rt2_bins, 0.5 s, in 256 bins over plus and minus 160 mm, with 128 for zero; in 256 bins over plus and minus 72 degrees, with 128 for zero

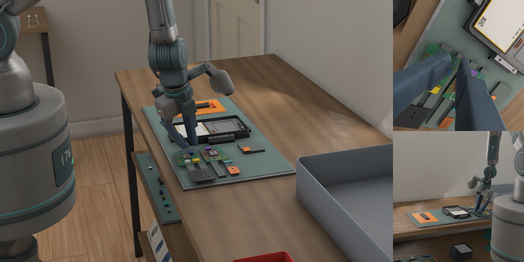R 446 145 48, 15 22 -96, 79 56 25, 13. Base. Camera 574 -1356 706, -7 92 -39, 100 6 -4

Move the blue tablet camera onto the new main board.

0 127 125 130 140 139 149 218 128 128 128
